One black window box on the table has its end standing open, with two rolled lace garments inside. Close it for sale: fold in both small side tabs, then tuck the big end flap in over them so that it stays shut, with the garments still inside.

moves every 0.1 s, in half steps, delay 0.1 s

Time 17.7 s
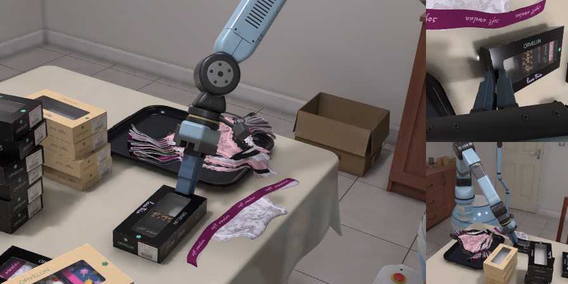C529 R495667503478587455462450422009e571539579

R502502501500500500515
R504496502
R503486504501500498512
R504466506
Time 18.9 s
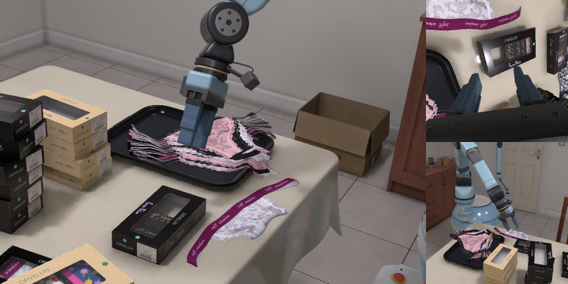C529 R498643508478587455461450422054e584525583

hold
hold
hold
hold
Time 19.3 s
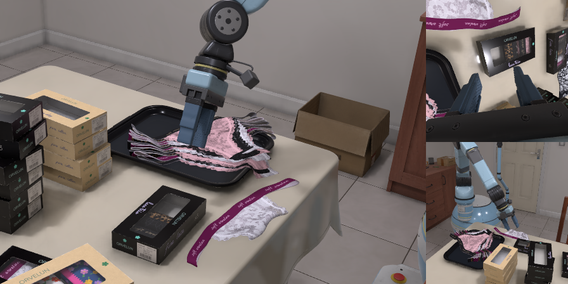C529 R497643508479587455461450422054e584525583

hold
hold
hold
hold
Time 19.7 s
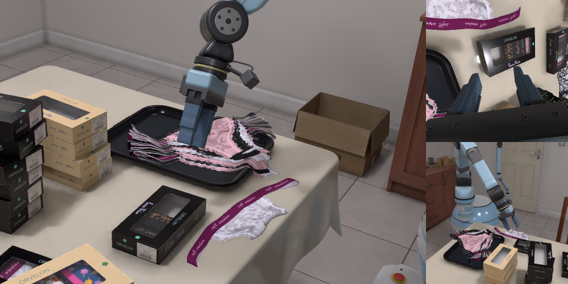C529 R497643508479587455462450422054e584525583

done
